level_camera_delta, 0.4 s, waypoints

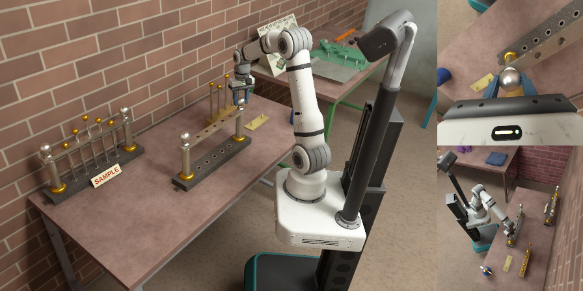R 113 833 1507, 1 100 0, -93 1 -37, 45. Base. Camera 1864, 1 58 81, 100 -1 0

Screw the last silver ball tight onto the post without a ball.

R501500501499600501495 B500500500
